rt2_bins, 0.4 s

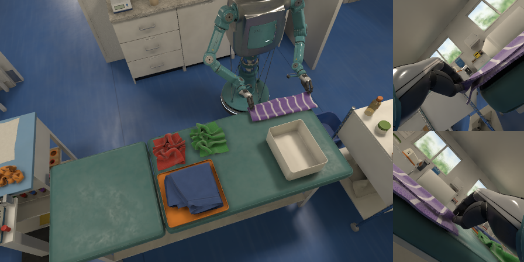R 510 -202 726, 77 0 -63, 63 0 77, 2, tips 13 41 123, 20 57 126, 4 59 127. L 515 236 725, 77 0 -64, -64 0 -77, 0, tips 15 -44 123, 21 -54 125, 4 -52 124. Base. Camera 1551 -802 2253, -54 10 -84, 28 96 -7

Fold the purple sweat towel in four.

0 129 129 128 128 107 127 219 128 120 130 128 134 129 128 132 129 126 128 130 127 125 128 225 128 137 130 128 122 129 128 123 129 128 128 128
